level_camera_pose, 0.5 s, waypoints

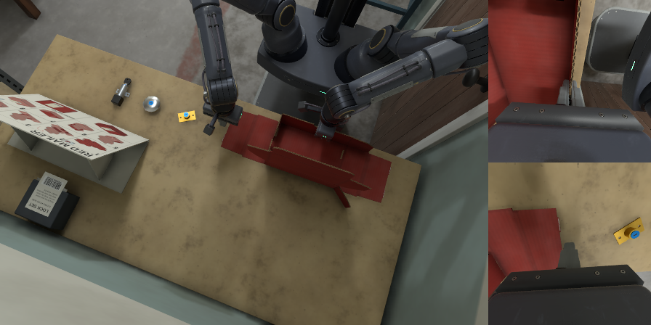R -60 1020 406, -4 100 1, -94 -4 34, 0. L 255 1014 371, 0 100 -1, 35 1 94, 3. Base. Camera 1049, 1 97 26, 100 -1 0
R485755351496600501406496534000 L564753343500600499535501594003 B500500500

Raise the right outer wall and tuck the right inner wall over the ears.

R486760350496600501406496534003 L564755343500600500535500594000
